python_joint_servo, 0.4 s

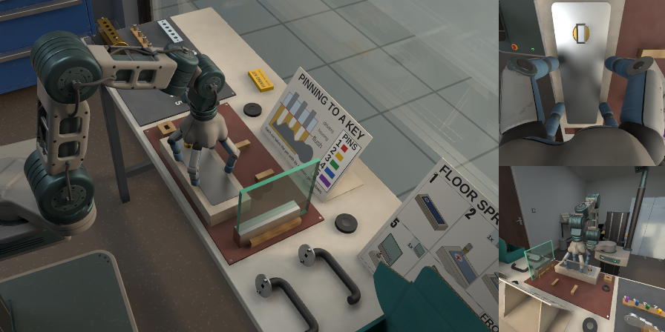R joints 51 -59 6 114 0 60 46, 493 -84 67, 0 0 -100, 78 -62 0, 107, tips 0 -63 157, 63 0 157, 0 63 158, -63 0 157. Torso joints 528. Base. Camera 192 -873 984, 32 59 -74, 91 -41 7
arm.servo_j([0.882, -1.021, 0.111, 1.982, 0.007, 1.049, 0.808])
arm.gripper.move(0.107)
arm.move_thumb(0.000, -0.063, 0.157)
arm.move_index(0.063, 0.000, 0.157)
arm.move_middle(0.000, 0.063, 0.158)
arm.move_ring(-0.063, 0.000, 0.157)
torso.move(0.528)
base.move(0.000, 0.000, 0.000)

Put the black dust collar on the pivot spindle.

arm.servo_j([0.787, -1.014, 0.062, 1.891, 0.011, 1.188, 0.892])
arm.gripper.move(0.072)
arm.move_thumb(0.000, -0.043, 0.158)
arm.move_index(0.045, 0.000, 0.158)
arm.move_middle(0.000, 0.044, 0.158)
arm.move_ring(-0.044, 0.000, 0.158)
